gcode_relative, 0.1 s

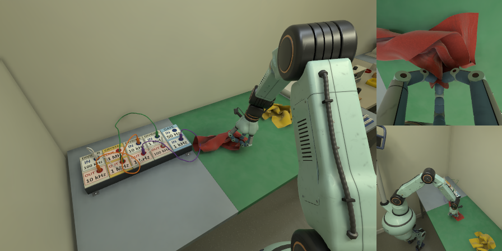R 289 -423 39, 12 7 -99, -86 -49 -14, 5, tips 0 -11 132, 11 6 131, -7 4 130. Base. Camera 136 206 671, 43 -62 -66, -81 -58 1

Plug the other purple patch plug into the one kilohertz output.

G91 G1 X-9.4 Y-3.9 Z-1.0 A0.0 B0.0 C0.0 S0.0
